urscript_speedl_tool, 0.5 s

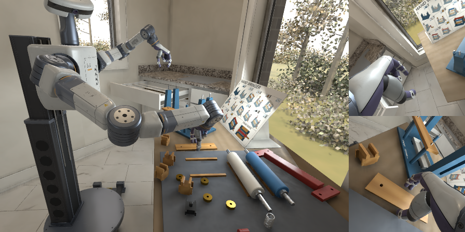R 119 413 743, 0 100 0, -14 0 99, 62, tips 15 9 124, 24 86 126, 6 86 125, -10 40 66, -22 39 60. L -64 107 1242, 0 100 0, -96 0 -27, 25, tips 15 -19 124, 15 -75 125, 6 -43 74, -10 -41 66, -22 -39 60. Base. Camera 1258, 2 35 94, 100 -4 0

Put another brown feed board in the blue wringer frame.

speedl(in_tool([0.000, 0.000, 0.000, 0.00, 0.00, 0.00]), a=5) # right
rq_move(127) # right
set_thumb([0.000, 0.017, 0.000]) # right
set_index([0.000, -0.017, 0.000]) # right
set_middle([0.000, -0.018, 0.000]) # right
set_ring([0.000, 0.000, 0.000]) # right
set_little([0.000, 0.000, 0.000]) # right
speedl(in_tool([0.000, 0.000, 0.000, 0.00, 0.00, 0.00]), a=5) # left
rq_move(188) # left
set_thumb([0.000, 0.000, 0.000]) # left
set_index([0.000, 0.000, 0.000]) # left
set_middle([0.000, 0.000, 0.000]) # left
set_ring([0.000, 0.000, 0.000]) # left
set_little([0.000, 0.000, 0.000]) # left
set_base([0.000, 0.000, 0.000])
